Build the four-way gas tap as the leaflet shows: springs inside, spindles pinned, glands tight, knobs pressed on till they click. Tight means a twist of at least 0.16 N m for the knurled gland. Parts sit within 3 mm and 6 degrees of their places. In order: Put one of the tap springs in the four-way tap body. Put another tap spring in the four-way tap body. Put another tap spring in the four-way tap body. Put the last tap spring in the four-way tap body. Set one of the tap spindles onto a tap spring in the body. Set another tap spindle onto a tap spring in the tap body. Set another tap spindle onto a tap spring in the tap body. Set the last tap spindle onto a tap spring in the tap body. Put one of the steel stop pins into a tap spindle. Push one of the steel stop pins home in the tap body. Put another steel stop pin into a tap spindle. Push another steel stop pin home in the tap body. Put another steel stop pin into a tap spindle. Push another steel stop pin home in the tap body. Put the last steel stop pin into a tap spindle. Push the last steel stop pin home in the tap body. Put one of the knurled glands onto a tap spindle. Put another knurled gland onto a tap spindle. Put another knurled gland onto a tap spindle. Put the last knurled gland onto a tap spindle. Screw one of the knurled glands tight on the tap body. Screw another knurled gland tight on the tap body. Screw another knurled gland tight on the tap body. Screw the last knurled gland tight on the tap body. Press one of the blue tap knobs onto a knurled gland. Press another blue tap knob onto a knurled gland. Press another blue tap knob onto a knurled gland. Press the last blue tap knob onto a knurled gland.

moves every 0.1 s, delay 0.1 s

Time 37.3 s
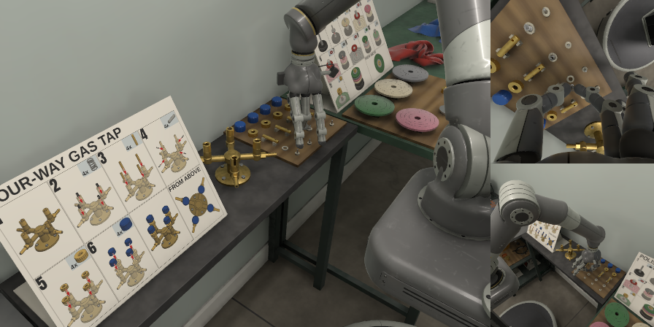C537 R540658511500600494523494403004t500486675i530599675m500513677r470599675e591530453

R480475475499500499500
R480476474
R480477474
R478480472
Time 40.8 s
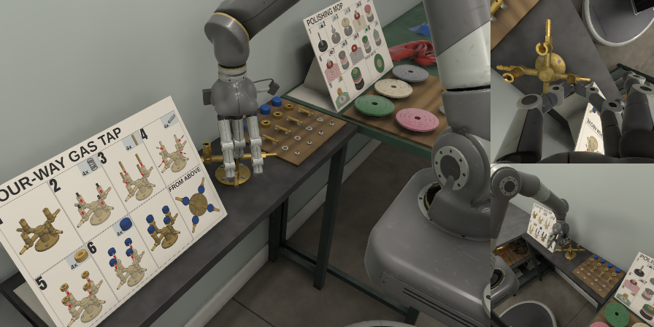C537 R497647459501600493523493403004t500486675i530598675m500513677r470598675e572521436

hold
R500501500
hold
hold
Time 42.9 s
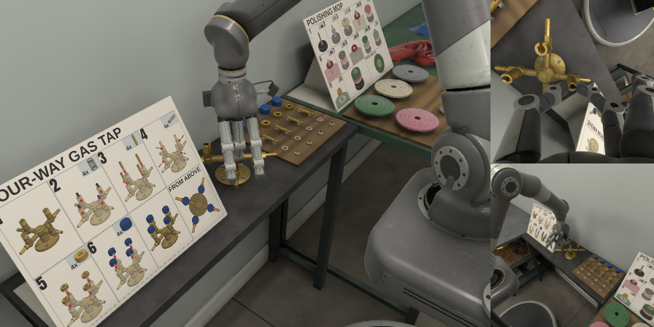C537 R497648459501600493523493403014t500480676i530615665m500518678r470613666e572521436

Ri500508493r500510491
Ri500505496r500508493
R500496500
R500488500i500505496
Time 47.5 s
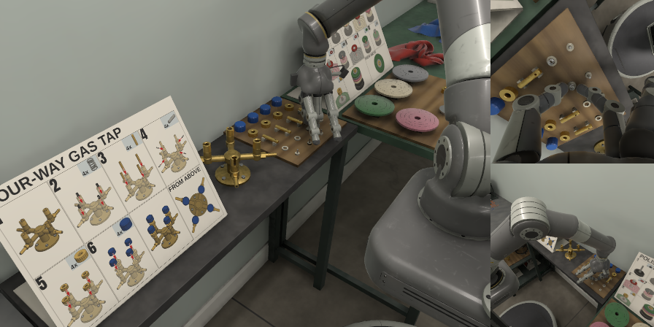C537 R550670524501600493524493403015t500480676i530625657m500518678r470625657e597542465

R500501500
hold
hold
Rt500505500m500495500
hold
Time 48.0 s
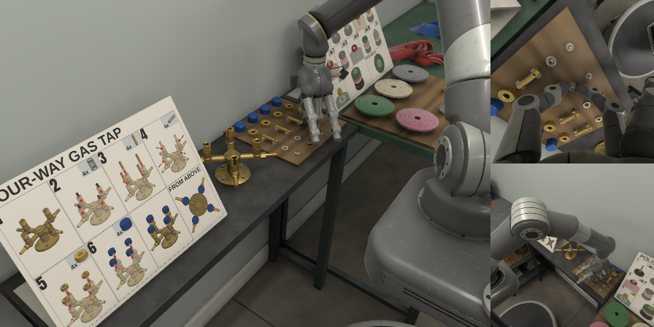C537 R550670524501600493524493403014t500480676i530625657m500517678r470625657e597542465

Rt500505500m500495500
Rt500505500m500495500
Rt500501499m500498499
Rt500503498i500497503m500493497r500497503
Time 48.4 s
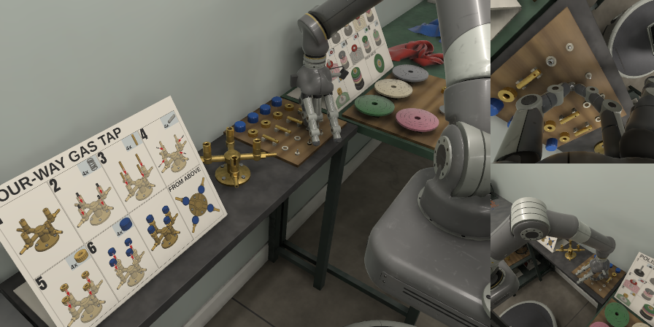C537 R550670524501600493524494403006t500485676i530625657m500514679r470625657e597542465

Rt500505497i500493506m500490495r500493506
Ri500493506m500491496r500493506
Rt500506498i500492506m500492497r500492506
Ri500492506r500492506
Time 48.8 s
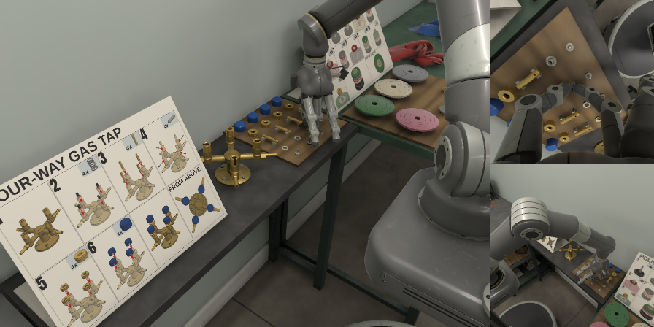C537 R550670524501600493524493403004t500485675i530618663m500513678r470618663e597542465

Ri500492506r500492506
Ri500492505r500492505
Ri500492505r500492505
R500495500i500492505r500492505
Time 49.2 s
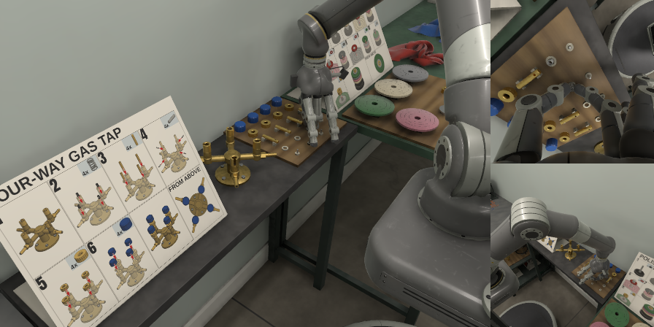C537 R550670524501600493524493403004t500485675i530608670m500513678r470608670e597542465

R500487500i500492505r500492505
R499477499
R496469497
R489469493
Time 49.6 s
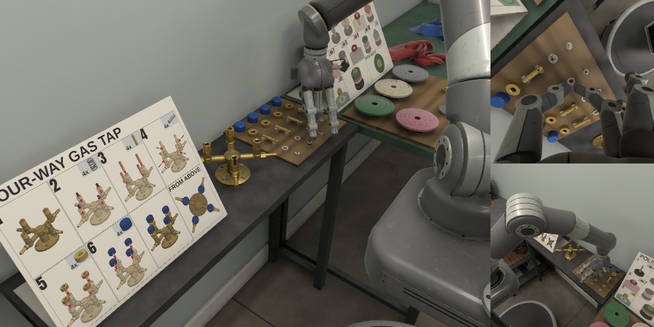C537 R549661523500600494524494403004t500485675i530600674m500513678r470600674e598537461

R479475488
R471480484
R469482483
R469482482
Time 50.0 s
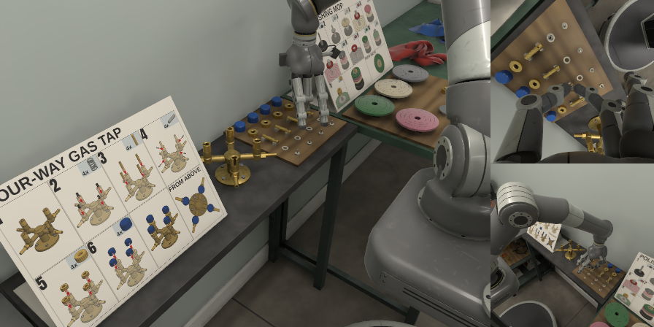C537 R538651517501600494524494403004t500485675i530600674m500513678r470600675e593532456

R469482482
R469484482
R468487482500501500500
R467490481
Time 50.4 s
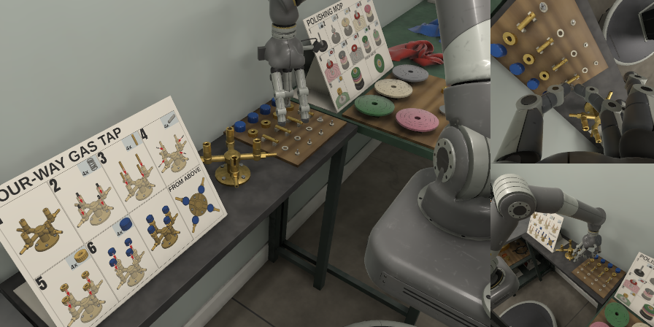C537 R524644509501600494523494403004t500485675i530600674m500513678r470600675e587529452

R466491480499502500500
R466493480499503500500
R466496479500503500500
R467498479500502500500
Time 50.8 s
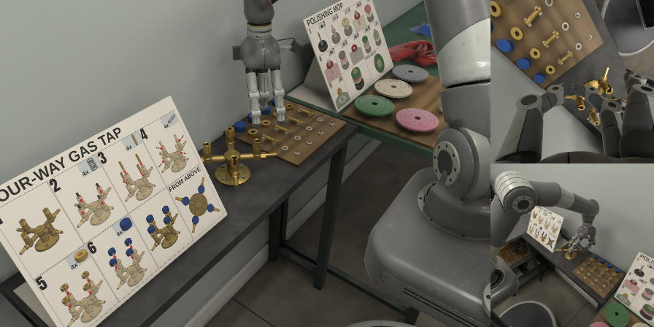C537 R509641500501600493519493402004t500485675i530600674m500513678r470600675e579529450

R467498479500503501500
R471500481500503501500
R477504485e489505502
R485508489500501500500
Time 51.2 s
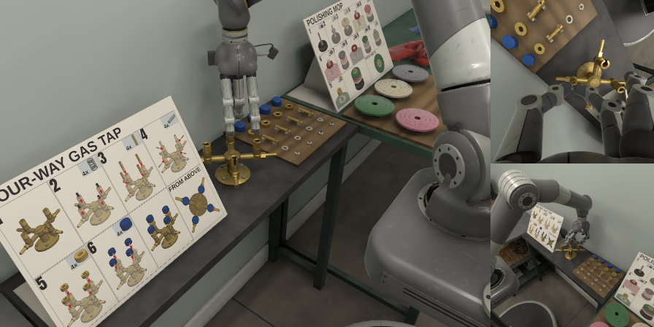C537 R496641491500600493516493401004t500485675i530600674m500513678r470600675e572531450

R493511494
R498509497
R500505499
hold
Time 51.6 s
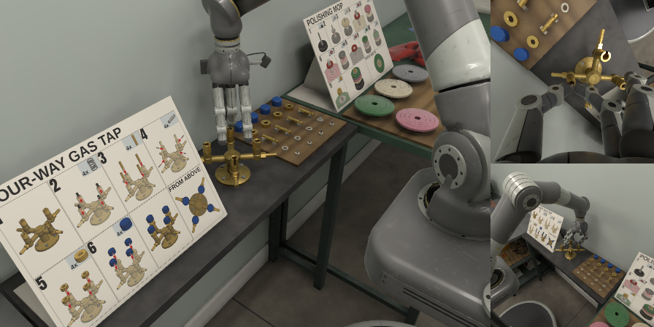C537 R494645490500600493515493401004t500485675i530600674m500513678r470600675e571532451

hold
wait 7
R500501500
R500502500
R500503501
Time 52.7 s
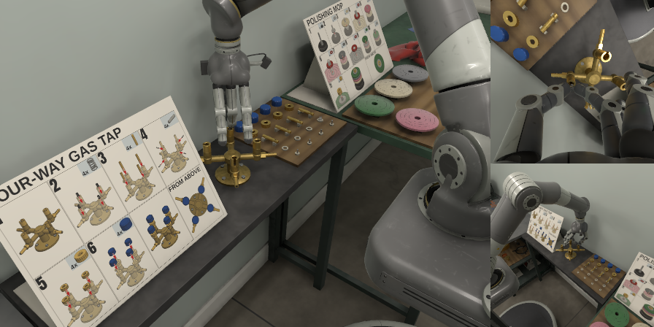C537 R494645490500600493515493401004t500485675i530600674m500513678r470600675e571532451

R500503501
R500503500
R500503500
R500503500
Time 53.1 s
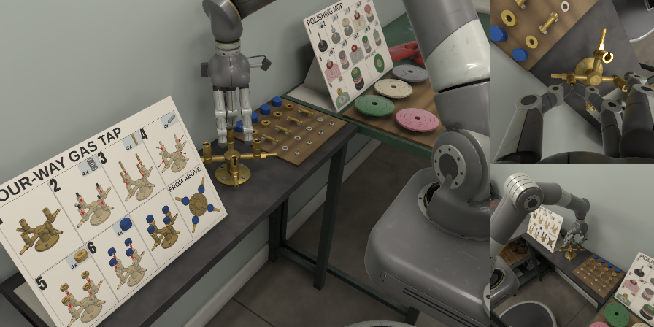C537 R494647490500600493515493401004t500485675i530600674m500513678r470600675e570533451

R500502501
R500501500
R500501500
hold
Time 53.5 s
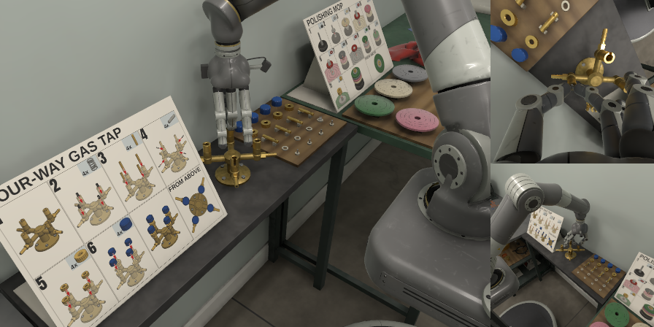C537 R494647490500600493515493401004t500485675i530600674m500513678r470600675e570533452

hold
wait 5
Rt500504498i500499500m500493497
Rt500502499m500497499
Rt500499500i500501500m500501500
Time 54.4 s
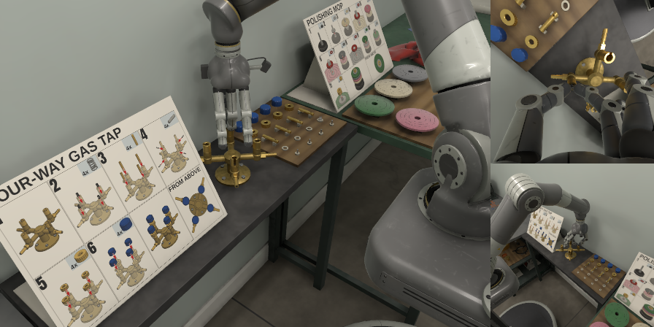C537 R494647490500600493515493401004t500485675i530599675m500513678r470600675e570533452

Rt500498500i500501500m500502500
Rt500497500m500503500
Rt500497500
Rm500502500
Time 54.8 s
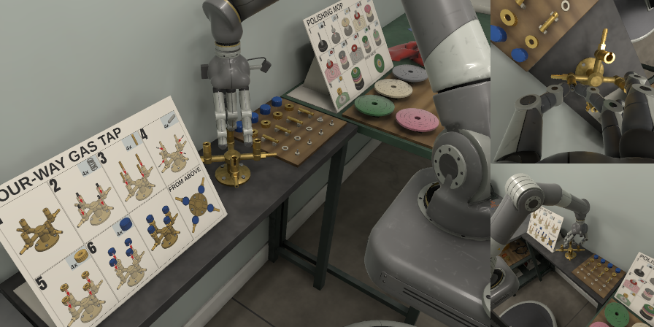C537 R494647490500600493515493401009t500483675i530600675m500515678r470600675e570533452

Rt500498500i500512492m500502500r500512493
Ri500517488r500518488
Ri500518488r500518488
Rt500499500i500514489r500513490
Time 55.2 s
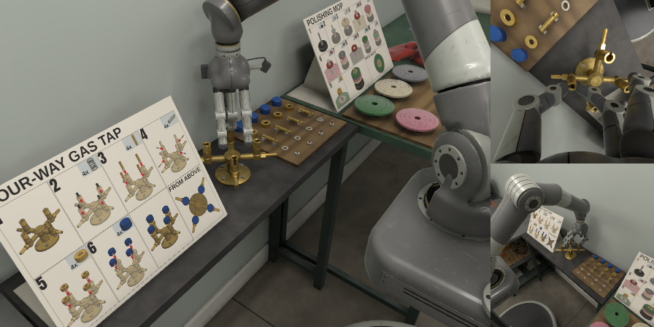C537 R494647490500600493515493401013t500481676i530612667m500517678r470612667e570533452

Ri500509493r500509493
Ri500504496
R500499500i500505496r500503497
R500492500i500505496r500503497
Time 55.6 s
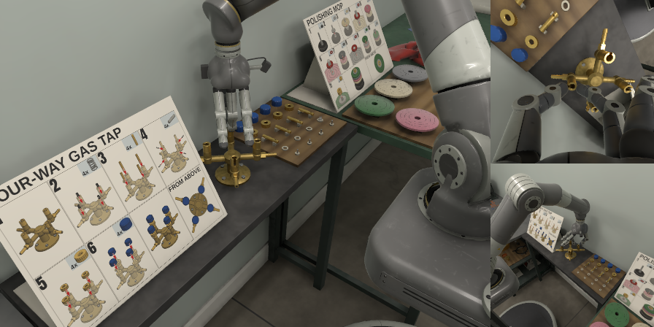C537 R494647490500600493515493401014t500480676i530621660m500518678r470622659e570533452

R501484500
R509482505r500504496
R520486512500498500500
R530493518500497500500
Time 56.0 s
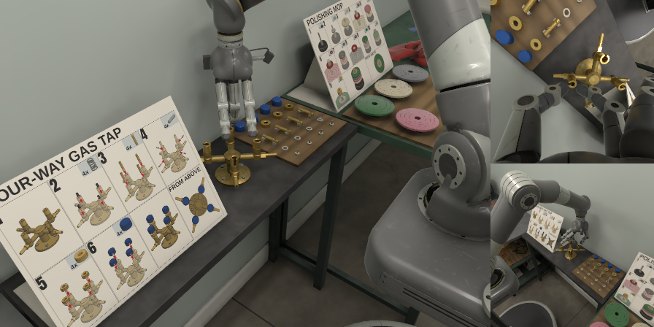C537 R498640493500600494516494402014t500480676i530623658m500518678r470622660e574530449

R534499520500496500500
R535502522500496500500r500505496
R537503523500497499500
R537504523500498499500r500503497
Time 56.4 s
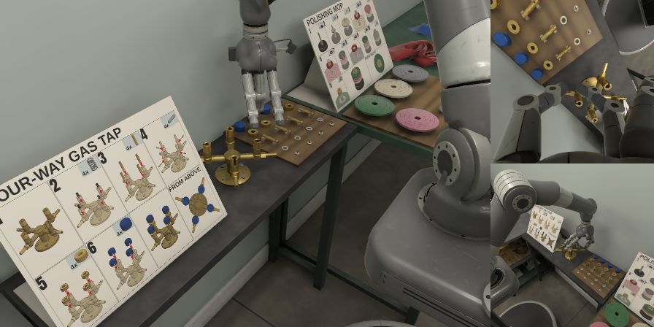C537 R514641502500600494522494403014t500480676i530623658m500518678r470624657e582528450

R535505523
R534507523500499500500
R534509524
R534509524
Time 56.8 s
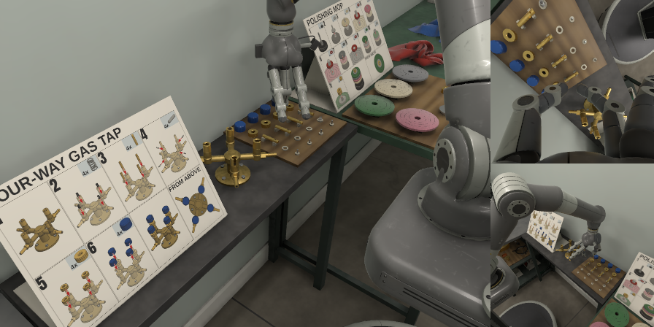C537 R530644513501600493524494403014t500480676i530623658m500518678r470625656e589530453

R534509524
R534509523e520511512
R534509524e530517517
R533510525e536522520
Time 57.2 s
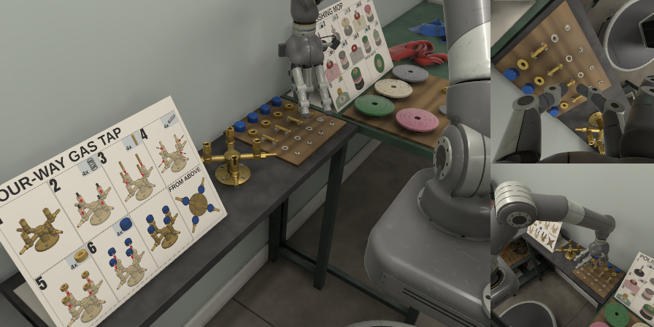C537 R545648523501600493524493403014t500480676i530623658m500518678r470625656e599535458

R532512524e538527521
R528518523e533530520
R524525521e526533520
R516528515
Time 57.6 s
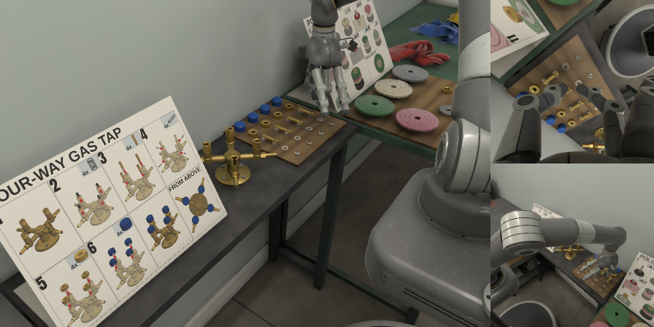C537 R558656534501600493524493403014t500480676i530623658m500518678r470625656e614548467

R508528508e507519511
R502523502
R500517500
R500509499
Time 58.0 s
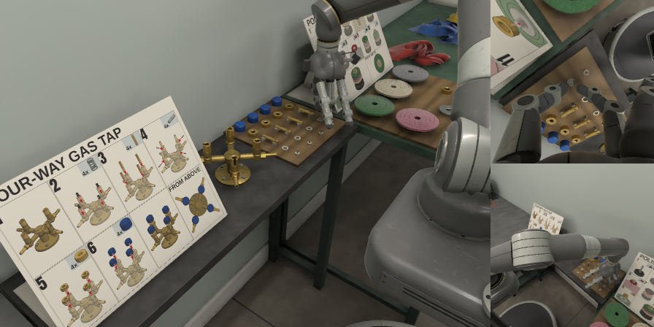C537 R560667536501600493523493403014t500480676i530623658m500518678r470625656e616555471

hold
R500500500
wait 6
R500501500
R499502500
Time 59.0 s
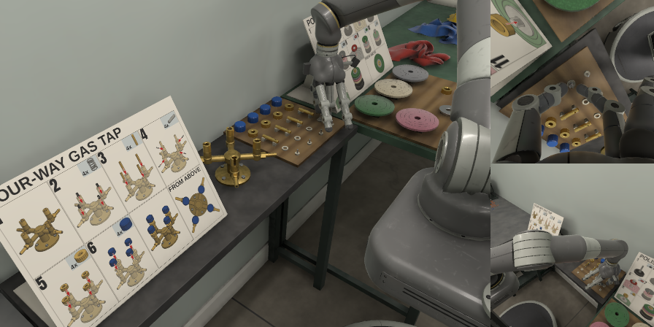C537 R560667536501600494523494403014t500480676i530623658m500518678r470625656e616555471

R499504500
R500504499
R500504499
R500503500
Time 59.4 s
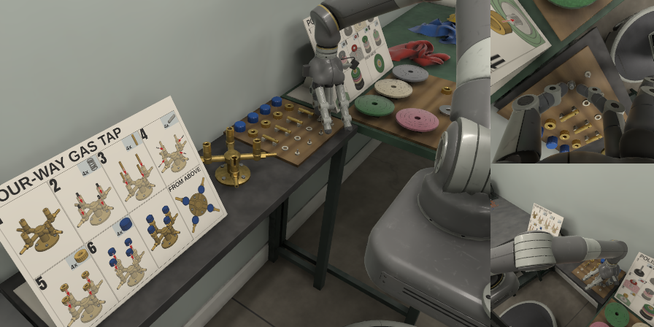C537 R560669536501600494523494403014t500480676i530623658m500518678r470625656e615556472

R500502500
R500502500
hold
R500500500499500500500
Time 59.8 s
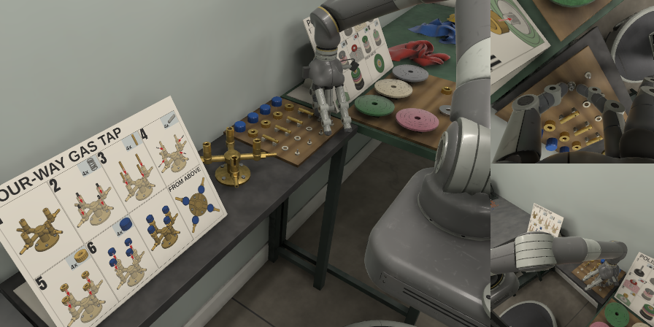C537 R560670536501600494523494403014t500480676i530623658m500518678r470625656e615556472

hold
hold
Rt500503500m500496500
Rt500504500m500495500
hold
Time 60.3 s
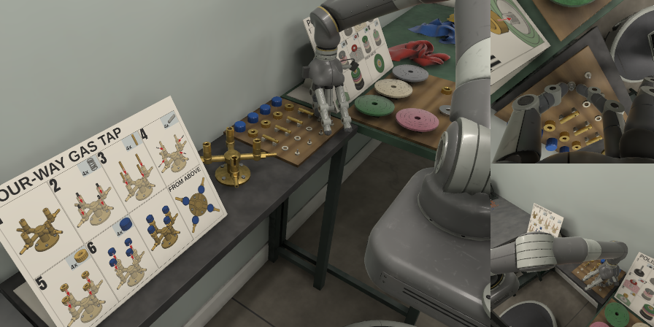C537 R560670536501600493523493403010t500482676i530623658m500515678r470625656e615557472

Rt500504500m500495500
Rt500504500m500495500
Rt500501499i500501499m500497498r500499501
Rt500504498i500498502m500493496r500493506
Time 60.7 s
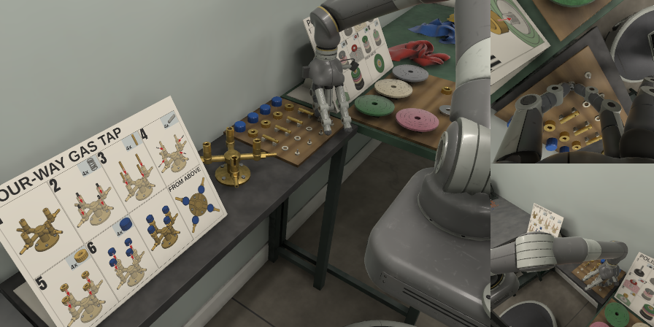C537 R560670536501600493523493403006t500484676i530623658m500513679r470625656e615556472

Ri500493506m500492496
Rt500505498i500490508m500492497r500493506
Rt500505498i500490508r500492506
Ri500492506r500492506
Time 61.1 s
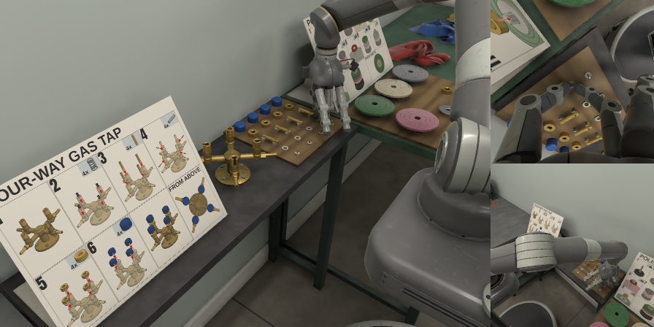C537 R560670536501600493523493403005t500484675i530614666m500512677r470617663e615557472

Ri500495504r500492506
Rr500492505
R500498500i500498501r500492505
R500491500r500492505
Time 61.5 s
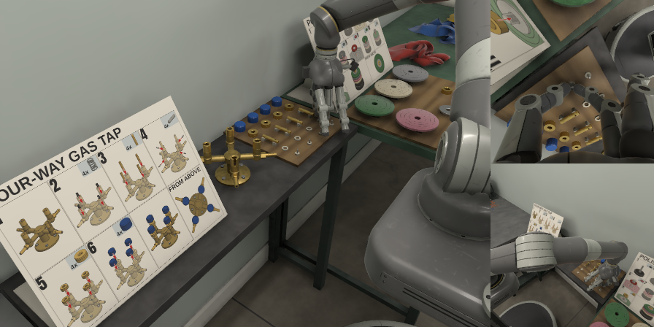C537 R560670536501600493523493403005t500484675i530607671m500512677r470607670e615556472

R499482500i500501499r500492505
R498473498
R495468493
R488472484e501482488
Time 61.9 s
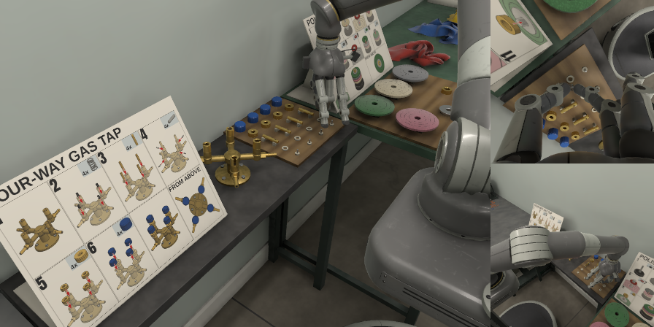C537 R559659534501600493523493403005t500484675i530603673m500512677r470599675e615550469

R481479475
R478483472
R477483471
R478483470
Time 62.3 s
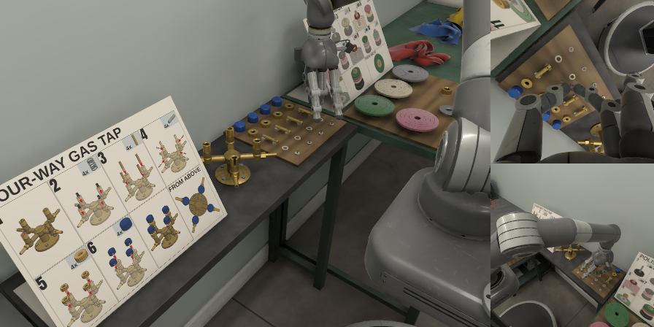C537 R549650522501600493523493403005t500484675i530603673m500512677r470599675e613542463

R478484470
R476486471e494488490
R476489471
R475491470
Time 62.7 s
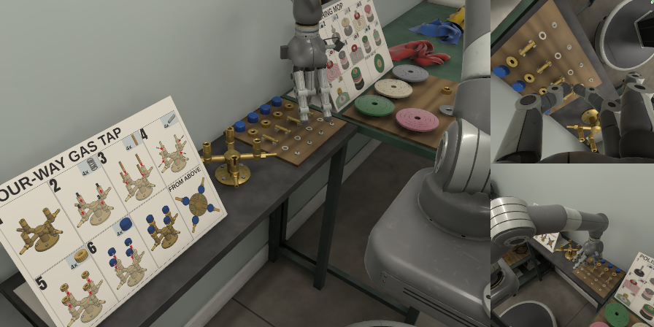C537 R539644509501600493523493403005t500484675i530603673m500512677r470599675e610535458

R474492470
R474494470
R473496470
R473497469e489496497
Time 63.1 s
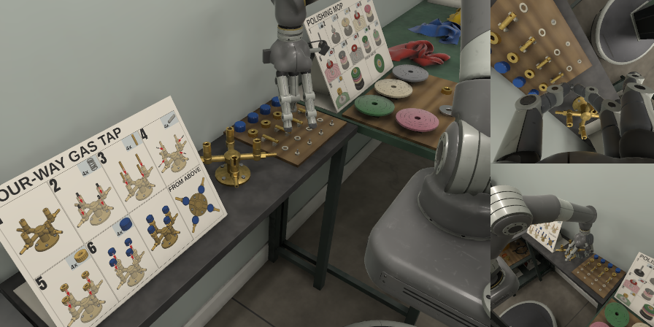C537 R527641496501600493523493403005t500484675i530603673m500512677r470599675e604531455

R473497469
R473496470
R474497471
R479501476
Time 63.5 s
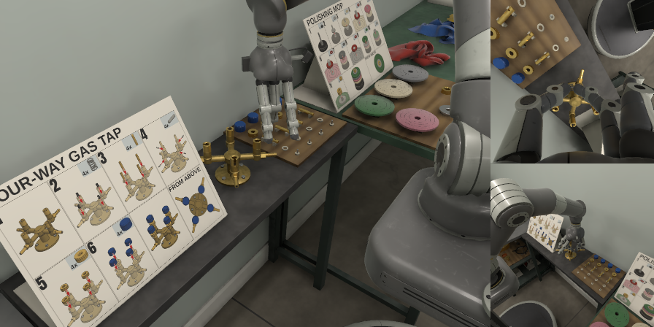C537 R515640482501600493523493403005t500484675i530603673m500512677r470599675e597529453

R485505482
R492509489
R497511495
R500508498500500501500
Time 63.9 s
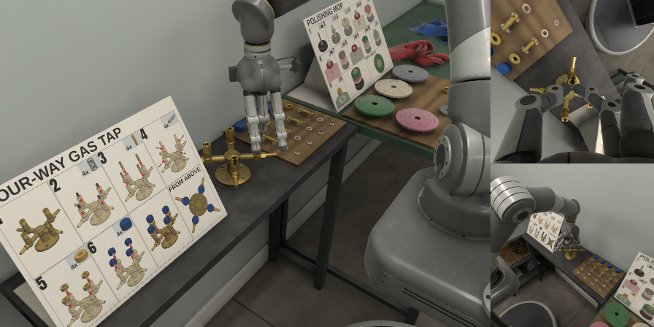C537 R511643476501600493523493403005t500484675i530603673m500512677r470599675e594530454

hold
hold
hold
hold
hold
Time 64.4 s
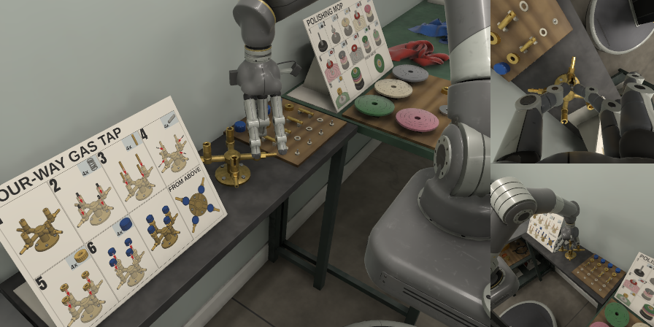C537 R511644476500600493523493403005t500484675i530603673m500512677r470599675e594530454

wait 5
R500501500
R499503500
R499504499
R500503499
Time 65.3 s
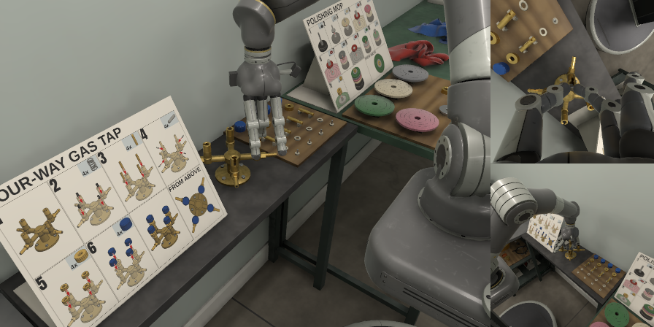C537 R511645476500600493523493403005t500484675i530603673m500512677r470599675e594531455

R500503499500501499500
R500503500
R500503500500500500500
R501503500
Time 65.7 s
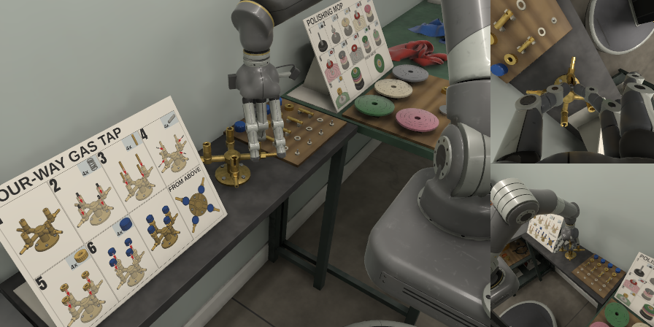C537 R511647476501600493523493403005t500484675i530603673m500512677r470599675e593531455

R501503500
R500502500e501503503
R500501500
hold
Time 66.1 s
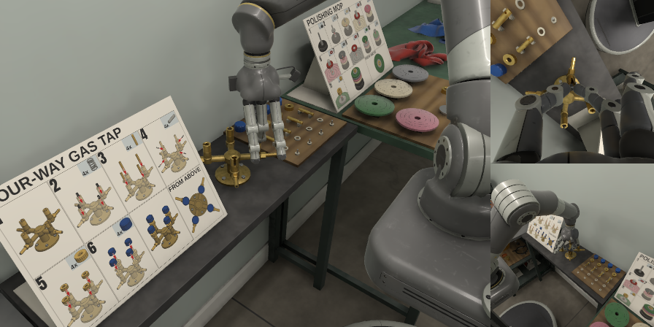C537 R511648476501600493523493403005t500484675i530603673m500512677r470599675e593532456

hold
hold
hold
hold
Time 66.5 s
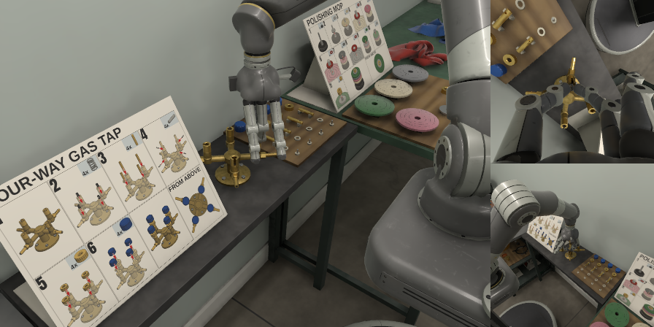C537 R511648476501600493523493403005t500484675i530603673m500512677r470599675e593532456

hold
hold
Rm500494498r500501499
Rt500502499i500502499m500497499r500500499
Rt500499500i500501500m500501500r500501500
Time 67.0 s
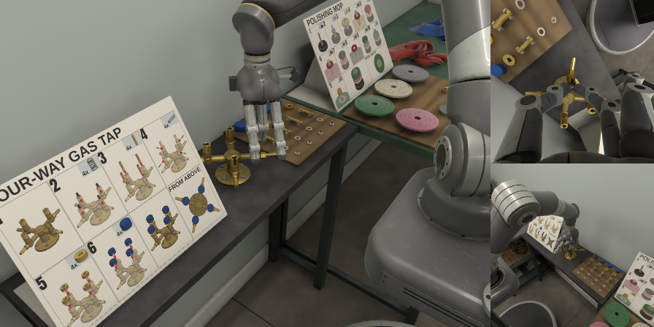C537 R511648476501600493523493403005t500484675i530603673m500512678r470599675e593532456

Rt500498500m500502500r500500501
Rt500497500m500503500r500500501
Rt500496500i500499501m500504500
Rt500495500i500509494m500505500r500507496
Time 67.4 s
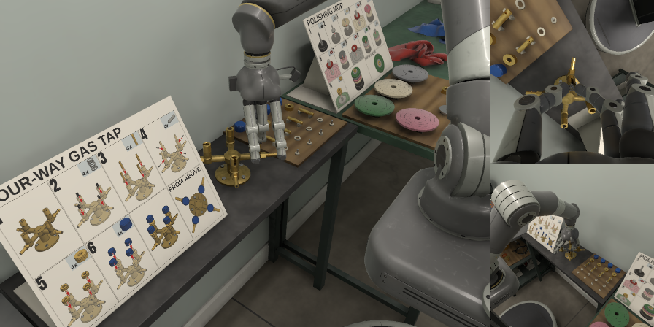C537 R511648476501600493523493403011t500481675i530604673m500515678r470600675e593532456

Ri500513491m500505500r500516489
Ri500511493
Ri500510492r500511492
Ri500508493r500516487
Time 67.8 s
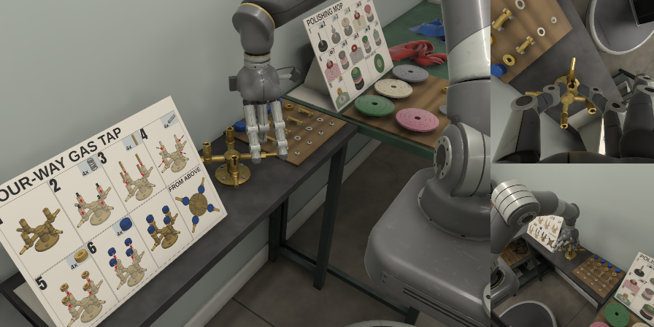C537 R511648476501600493523493403019t500478675i530616665m500520678r470611668e593532456

Ri500505496
Rr500511491
Ri500505496r500505496
Ri500505496r500504496
